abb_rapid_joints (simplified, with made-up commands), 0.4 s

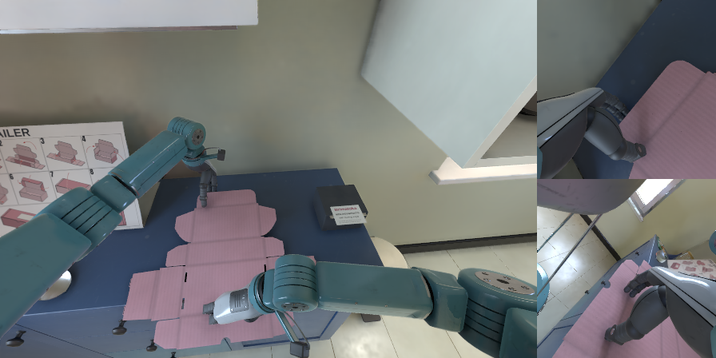R joints 59 13 -93 109 49 -52 -12, 285 107 809, 16 6 -99, -27 96 2, 72, tips 15 3 124, 21 90 126, 4 90 125. L joints 62 26 -43 59 47 -92 25, 562 275 843, -54 -7 -84, -83 -12 55, 60, tips 15 -9 124, 21 -84 125, 4 -84 125. Torso joints 301. Base. Head 10 44. Camera 151 14 1361, 71 13 -69, 18 -98 0
T_ROB_R: MoveAbsJ [59.2,13.2,-92.6,108.6,48.9,-52.3,-12.2], v10, fine, tool0;
T_ROB_R: g_MoveTo 72.4;
T_ROB_R: Set_thumb [15.1,3.0,124.4];
T_ROB_R: Set_index [21.0,90.4,125.5];
T_ROB_R: Set_middle [4.2,90.4,124.9];
T_ROB_L: MoveAbsJ [62.3,26.2,-43.3,59.2,46.7,-92.0,25.4], v10, fine, tool0;
T_ROB_L: g_MoveTo 59.6;
T_ROB_L: Set_thumb [15.5,-9.3,124.3];
T_ROB_L: Set_index [21.0,-83.9,125.3];
T_ROB_L: Set_middle [4.2,-83.9,124.9];
Set_torso [301.2];
Set_base [0.0,0.0,0.0];
Set_head [10.1,43.9];

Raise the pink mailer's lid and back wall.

T_ROB_R: MoveAbsJ [59.2,13.2,-92.6,108.6,48.9,-52.2,-12.2], v10, fine, tool0;
T_ROB_R: g_MoveTo 72.6;
T_ROB_R: Set_thumb [15.2,3.2,124.4];
T_ROB_R: Set_index [21.0,90.2,125.6];
T_ROB_R: Set_middle [4.2,90.6,124.9];
T_ROB_L: MoveAbsJ [59.8,28.4,-42.6,66.4,47.3,-94.6,28.6], v80, fine, tool0;
T_ROB_L: g_MoveTo 59.3;
T_ROB_L: Set_thumb [15.5,-9.4,124.3];
T_ROB_L: Set_index [21.0,-83.5,125.3];
T_ROB_L: Set_middle [4.2,-83.9,124.8];
Set_base [0.0,-0.1,0.0];
